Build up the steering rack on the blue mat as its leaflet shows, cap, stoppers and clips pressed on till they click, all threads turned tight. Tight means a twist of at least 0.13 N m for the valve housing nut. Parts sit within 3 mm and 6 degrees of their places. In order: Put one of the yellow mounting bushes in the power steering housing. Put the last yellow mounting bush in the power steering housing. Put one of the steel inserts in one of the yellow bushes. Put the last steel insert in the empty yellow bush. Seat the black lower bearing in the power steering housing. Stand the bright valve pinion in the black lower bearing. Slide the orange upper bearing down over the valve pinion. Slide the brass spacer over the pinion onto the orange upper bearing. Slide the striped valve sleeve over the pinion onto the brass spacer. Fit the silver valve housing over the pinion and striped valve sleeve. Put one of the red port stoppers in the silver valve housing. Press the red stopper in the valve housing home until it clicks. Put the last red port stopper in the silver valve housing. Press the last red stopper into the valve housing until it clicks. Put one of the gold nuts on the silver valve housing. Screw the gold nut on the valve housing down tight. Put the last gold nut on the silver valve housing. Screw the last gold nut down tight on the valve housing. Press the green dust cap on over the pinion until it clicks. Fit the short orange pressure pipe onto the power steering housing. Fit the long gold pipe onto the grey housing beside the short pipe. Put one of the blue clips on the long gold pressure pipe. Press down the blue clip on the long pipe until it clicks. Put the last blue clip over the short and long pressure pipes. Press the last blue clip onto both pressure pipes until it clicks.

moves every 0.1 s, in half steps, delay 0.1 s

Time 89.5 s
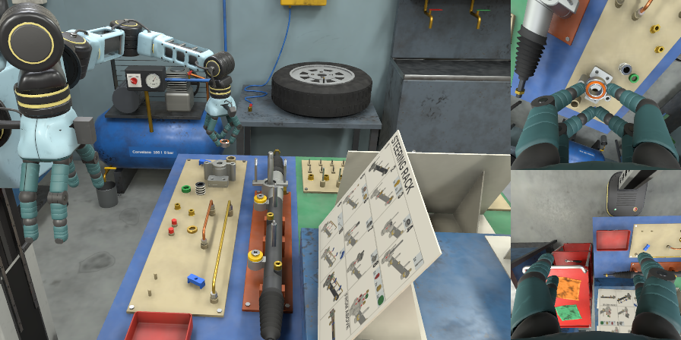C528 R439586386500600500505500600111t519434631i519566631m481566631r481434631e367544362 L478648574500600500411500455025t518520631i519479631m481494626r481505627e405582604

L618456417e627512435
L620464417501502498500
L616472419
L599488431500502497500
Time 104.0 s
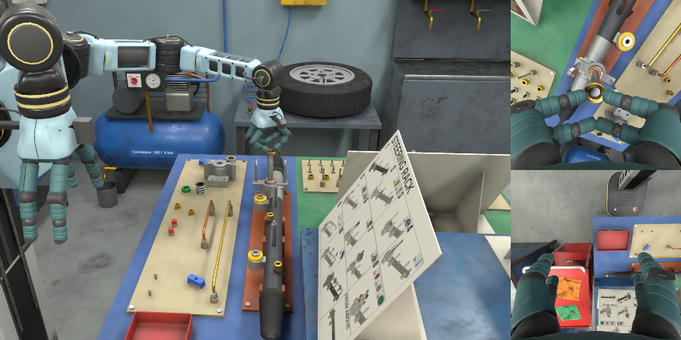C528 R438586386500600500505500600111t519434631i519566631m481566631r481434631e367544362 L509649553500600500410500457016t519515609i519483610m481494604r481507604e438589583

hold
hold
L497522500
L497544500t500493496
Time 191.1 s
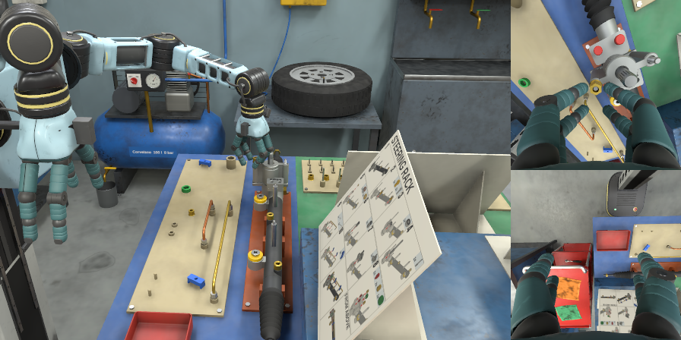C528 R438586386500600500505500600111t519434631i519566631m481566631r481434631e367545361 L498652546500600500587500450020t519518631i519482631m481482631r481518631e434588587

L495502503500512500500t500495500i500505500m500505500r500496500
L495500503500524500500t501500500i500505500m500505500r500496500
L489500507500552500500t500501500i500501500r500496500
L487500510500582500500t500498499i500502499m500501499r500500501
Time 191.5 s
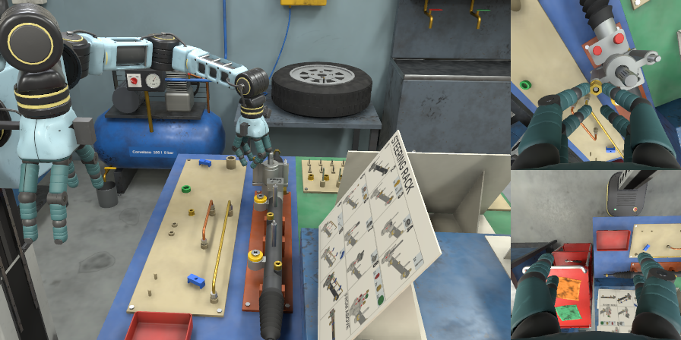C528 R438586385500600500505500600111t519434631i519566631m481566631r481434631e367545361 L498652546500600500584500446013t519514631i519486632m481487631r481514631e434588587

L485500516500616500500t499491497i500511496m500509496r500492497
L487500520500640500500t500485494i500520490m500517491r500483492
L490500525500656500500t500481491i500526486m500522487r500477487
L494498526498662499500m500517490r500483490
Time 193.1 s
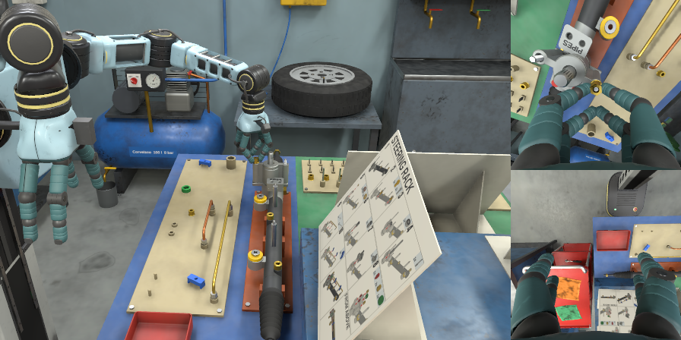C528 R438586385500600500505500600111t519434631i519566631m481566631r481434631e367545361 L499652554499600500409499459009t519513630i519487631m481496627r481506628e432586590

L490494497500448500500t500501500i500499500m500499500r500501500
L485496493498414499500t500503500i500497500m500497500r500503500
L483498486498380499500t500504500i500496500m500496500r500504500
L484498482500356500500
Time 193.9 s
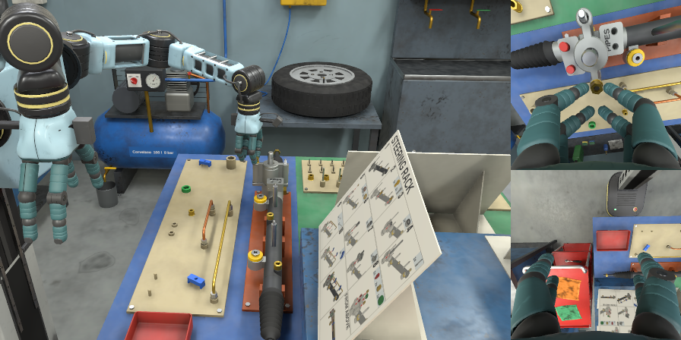C528 R438586386500600500505500600111t519434631i519566631m481566631r481434631e367545361 L496652551500600500487500401019t519517631i519483631m481490628r481512629e431587590

L509498476500334500500m500494502
L512498479500342500500r500503501
L510498488500384500500
L506498492500432500500
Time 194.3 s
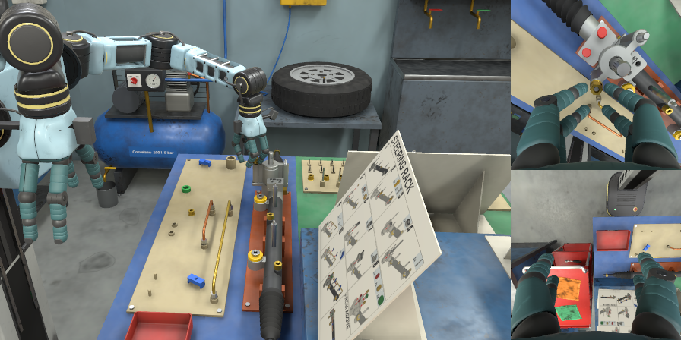C528 R438586386500600500505500600111t519434631i519566631m481566631r481434631e367545361 L497652547500600500568500427021t519519631i519482631m481483631r481517631e433587588

hold
hold
hold
hold
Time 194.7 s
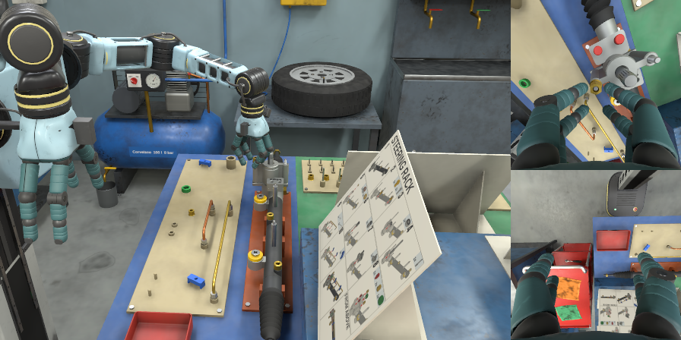C528 R438586385500600500505500600111t519434631i519566631m481566631r481434631e367545361 L498651546500600500587500450021t519519631i519482631m481482631r481518631e434588587

L497502500t500496500i500505500m500505500r500495500
L496504502500502500500
L496504502500510500500t500496500i500505500m500505500
L495502503500524500500t500496500i500505500m500505500r500495500
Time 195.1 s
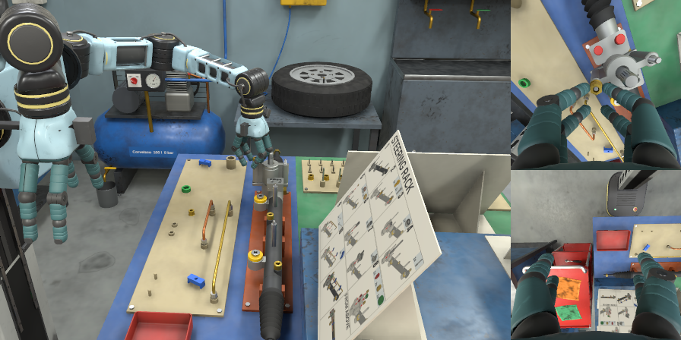C528 R438586385500600500505500600111t519434631i519566631m481566631r481434631e367545361 L498652546500600500586500450014t519516631i519485631m481486631r481514631e434588587

L492500507500552500500t499500500i500502500m500501500r500499500
L488498511500584500500t500494497i500511495m500509496r500490496
L485500516500616500500t500488495i500520490m500518491r500482491
L487498520500640500500t500484493i500526486m500522488r500478488
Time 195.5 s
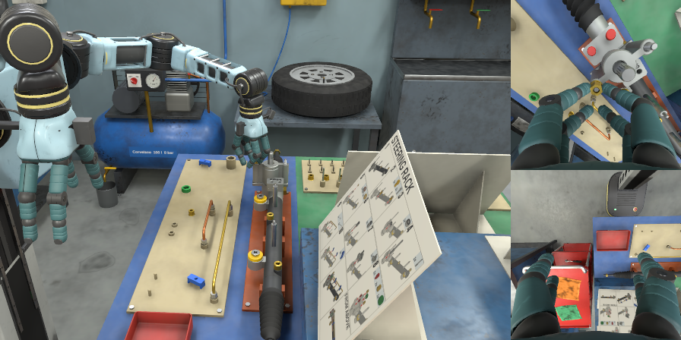C528 R438586385500600500505500600111t519434631i519566631m481566631r481434631e367545361 L497652547500600500568500427012t519514630i519487631m481491630r481509630e433588588

L488498524500654500500i500524487
L494498526500662500500t500484493i500525487
L500498526500666500500
L506498525498666499500e496488505
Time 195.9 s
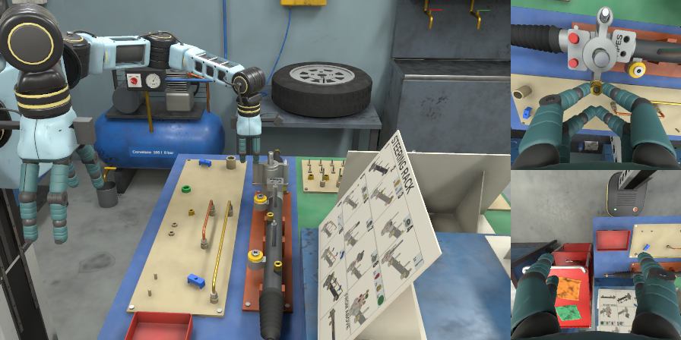C528 R439586386500600500505500600111t519434631i519566631m481566631r481434631e367545361 L496652550500600500493500400009t519513630i519488631m481495628r481505628e431587590

L511498524498666499500
L515496520500658500500
L510498513500616500500
L507498508500568500500
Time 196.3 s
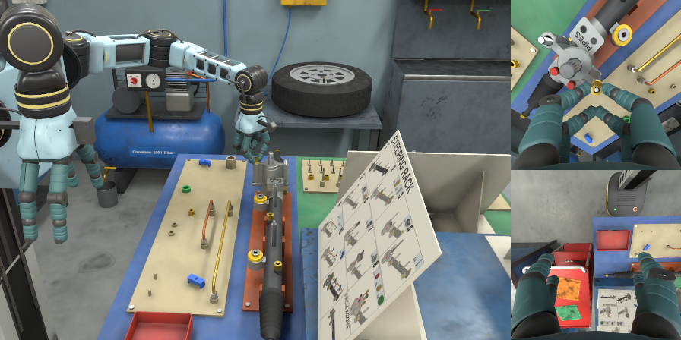C528 R438586386500600500505500600111t519434631i519566631m481566631r481434631e367545361 L498652554500600499419499441009t519513630i519488631m481495628r481505628e431586590

hold
hold
hold
hold
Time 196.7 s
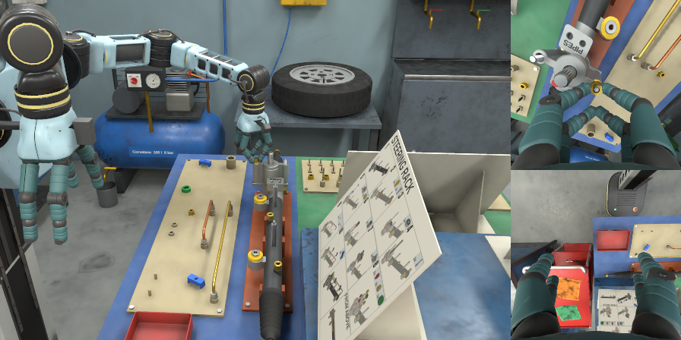C528 R438586385500600500505500600111t519434631i519566631m481566631r481434631e367545361 L499652554500600499409499458009t519513630i519488631m481495628r481505628e432586590

L494496501500492500500t500488495i500519491m500513493r500487493
L493494499500478500500t500496499i500507498m500504498r500496498
L490494497500448500500t500501500i500499500m500499500r500501500
L485496493501414498500t500503500i500497500m500497500r500503500
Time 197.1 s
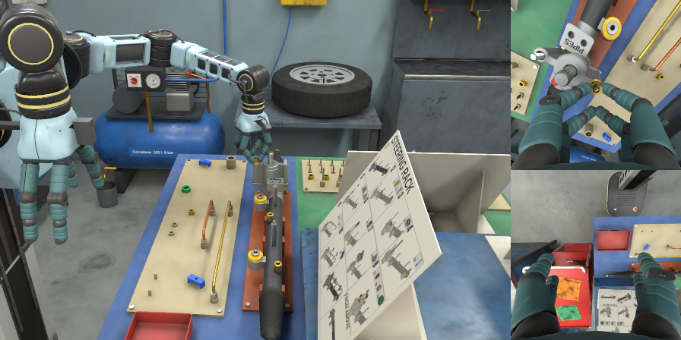C528 R439586385500600500505500600111t519434631i519566631m481566631r481434631e367545361 L499652554499600500411499455010t519513630i519487631m481494628r481506628e431586590

L483496486501380498500t500504499i500496499m500496500r500504500
L484498482500356500500t500503500
L488500477500344500500t500501500m500498500r500502500
L492500475500338500500i500498500m500495501r500505501
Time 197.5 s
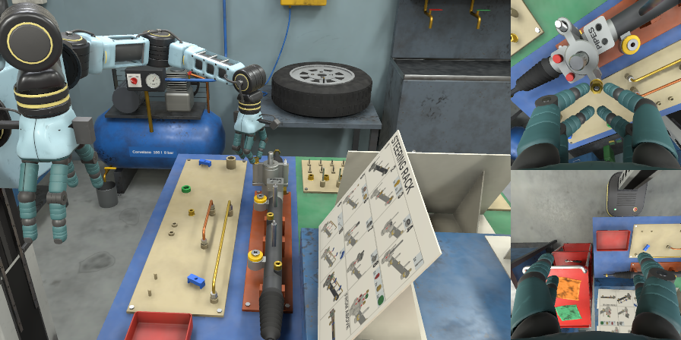C528 R438586386500600500505500600111t519434631i519566631m481566631r481434631e367545361 L496652552500600500456500410018t519518630i519483630m481490628r481510628e431586590

L498500473500336500500m500494502r500506502
L503498474498334499500t500501500m500493502r500507502e516500487
L509500476500334500500t500501501r500505502
L512498479501342498500m500496501r500504501
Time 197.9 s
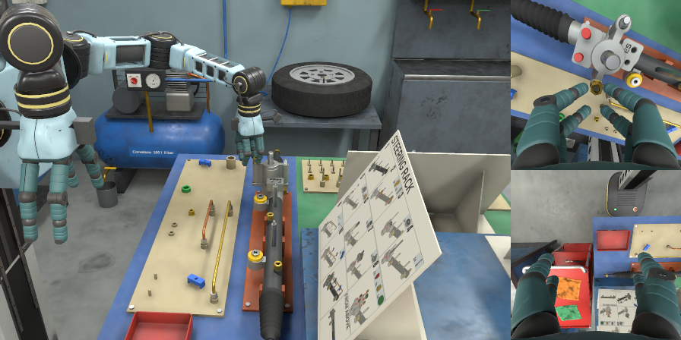C528 R438586386500600500505500600111t519434631i519566631m481566631r481434631e367545361 L496652548500600500542500409020t519518630i519482631m481485630r481515630e432587589

L511498486501384498500
hold
L501498498500470500500
hold
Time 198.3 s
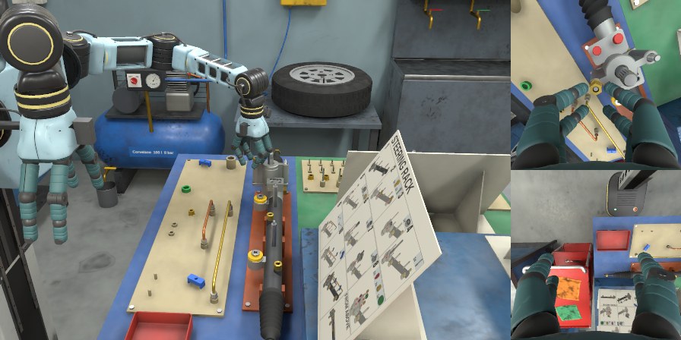C528 R439586385500600500505500600111t519434631i519566631m481566631r481434631e367545361 L498652546500600501586500448020t519519631i519482631m481482631r481518631e434588587

hold
hold
hold
L497502500498502499500t499494500i500504501m500504501r500496501
L497502500498504499500
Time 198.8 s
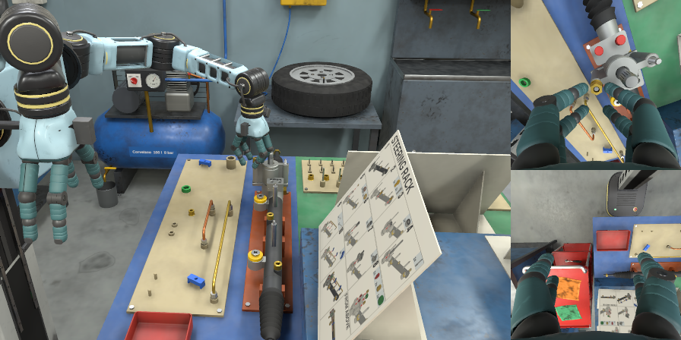C528 R438586386500600500505500600111t519434631i519566631m481566631r481434631e367545361 L498652546500600500587500451020t519518631i519482631m481482631r481518631e434588587

L497502500498512499500m500504500r500496500
L496500502500524500500t500499500i500505500m500506500r500494500
L491500505500552500500t500495498i500506498m500506498r500494498
L487500510500582500500t500489495i500516492m500515493r500485493
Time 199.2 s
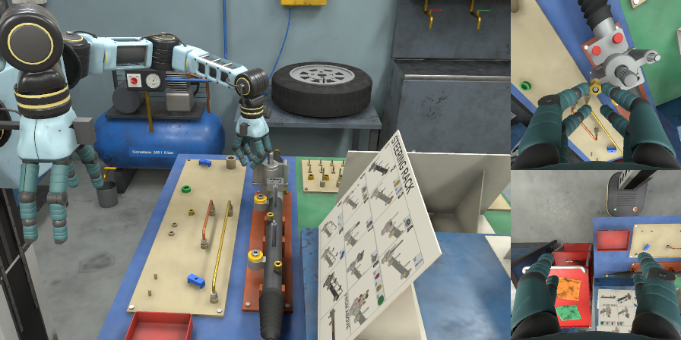C528 R438586386500600500505500600111t519434631i519566631m481566631r481434631e367545361 L498652546500600500584500446013t518514632i519485632m481486631r481514631e434588587

L486500514500606500500t500483492i500524487m500521488r500479488
L488500518500622500500t500483492i500525487m500519489r500481489
L489498520500628500500t500483492r500483491
L492498522500632500500r500484491
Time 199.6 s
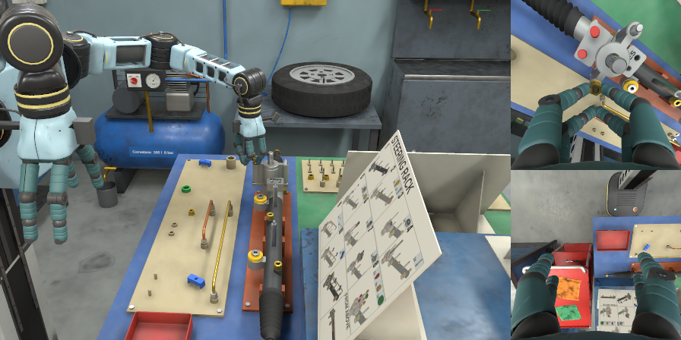C528 R438586385500600500505500600111t519434631i519566631m481566631r481434631e367545361 L496652548500600500541500409009t518512630i519487631m481495628r481505628e432587589

L497498523500632500500
L500498523500634500500
L505498522500634500500
L508498522500634500500e504492498
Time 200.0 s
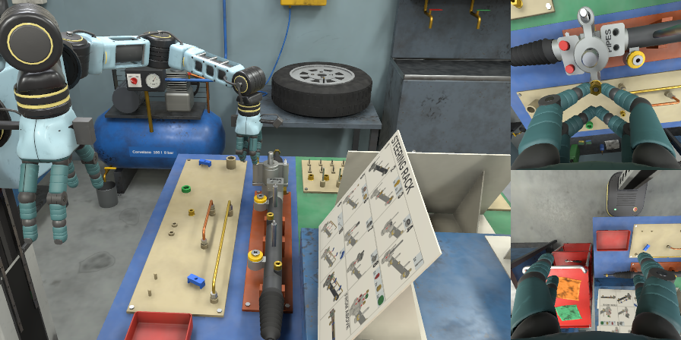C528 R438586385500600500505500600111t519434631i519566631m481566631r481434631e367545361 L496652551500600500471500404009t518512630i519487631m481495628r481505628e431587590

L511498519500632500500e505492497
L513498516500626500500e507492495
L510498510500592500500
L505498507500554500500
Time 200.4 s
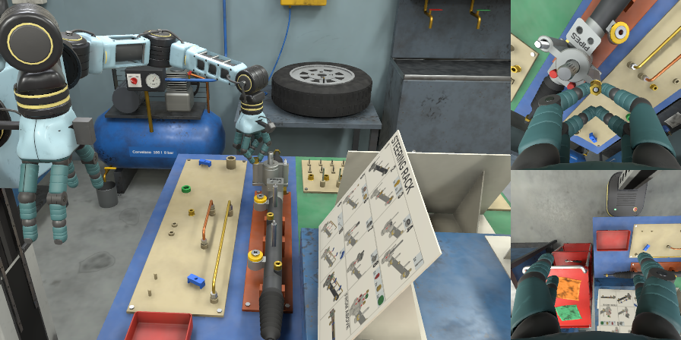C528 R438586385500600500505500600111t519434631i519566631m481566631r481434631e367544361 L498652554499600500416499445009t518512631i519487631m481495628r481505628e431586590

hold
hold
hold
hold
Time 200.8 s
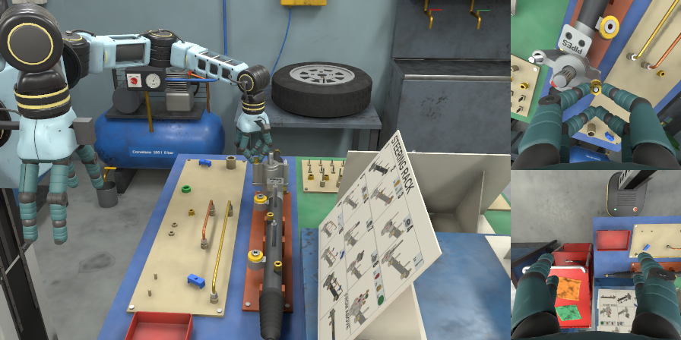C528 R438586385500600500505500600111t519434631i519566631m481566631r481434631e367545361 L499652554499600500409499459009t519512630i519487631m481495628r481505628e432586589

L497496500498494499500t500487495i500519491m500512494r500488494
L496496499498480499500t500496498i500507497m500504498r500496498
L490496497498448499500t500501500i500499500m500499500r500501500
L488496493500414500500t500503500i500497500m500497500r500503500
L484496487500380500500t500504500i500496500m500496500r500504500
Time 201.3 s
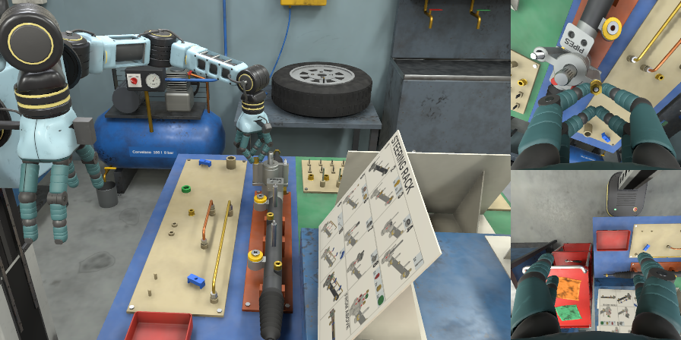C528 R439586386500600500505500600111t519434631i519566631m481566631r481434631e367545361 L498652554500600499413499451011t518514631i519486631m481494628r481506628e431586590

L484498482500358500500
L488500477500344500500
L492500475500338500500m500497501r500503501
L498498473500334500500i500499500m500495502r500505502e510502490
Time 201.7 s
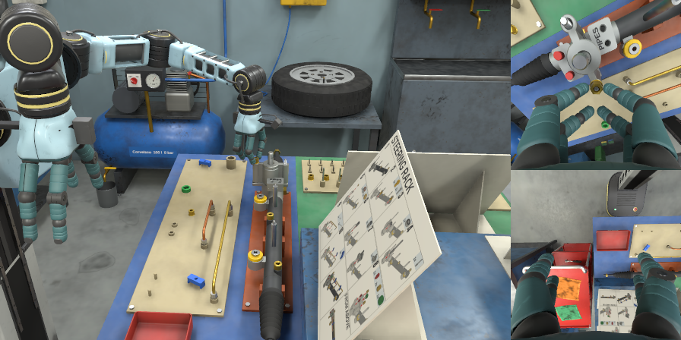C528 R438586386500600500505500600111t519434631i519566631m481566631r481434631e367544361 L496652551500600499464500407019t518518631i519483631m481490628r481510628e431587590

L503498474500334500500m500494502r500506502e516500487
L507498475500334500500m500494502r500506502
L512498479500342500500t500501500
L510498488500382500500m500497501r500503501
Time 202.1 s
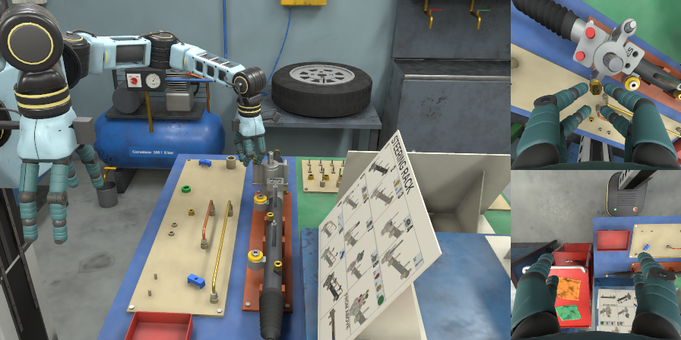C528 R438586386500600500505500600111t519434631i519566631m481566631r481434631e367545361 L497652547500600500550500414020t518518631i519482631m481485630r481515630e433587589

hold
hold
hold
Lr500501500
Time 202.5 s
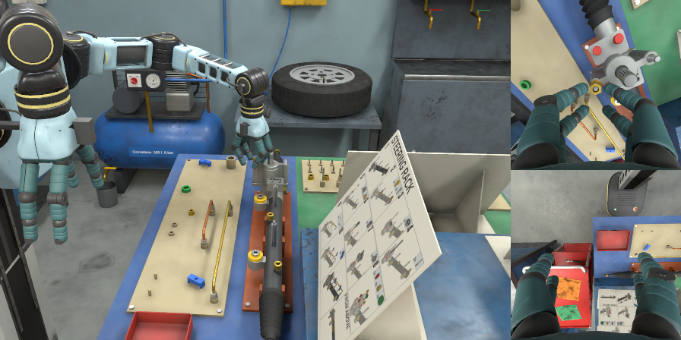C528 R439586385500600500505500600111t519434631i519566631m481566631r481434631e367545361 L498652546500600500586500449021t518519631i519482631m481482631r481518631e434588587

hold
Lt500495500i500505500m500504500r500496500
L498500499
L498502499500502500500m500504500
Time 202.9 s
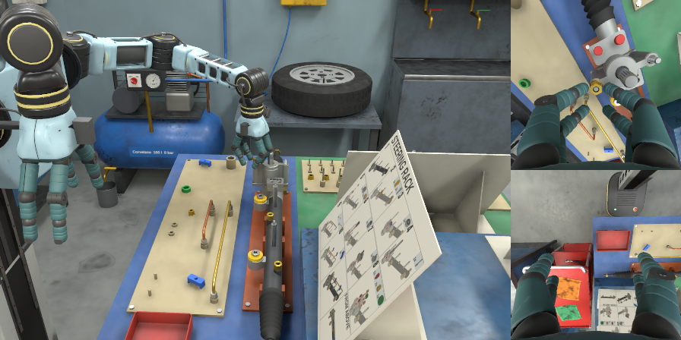C528 R438586386500600500505500600111t519434631i519566631m481566631r481434631e367545361 L498652546500600500586500450017t518517631i519484631m481483631r481517631e434588587

L497500500500510500500t500495500i500505500m500504500r500495500
L495500503500524500500t501500500i500499500m500504500
L491500505500552500500t500497498i500506497m500505498r500495498
L487500510500584500500t500491496i500516493m500513494r500487494
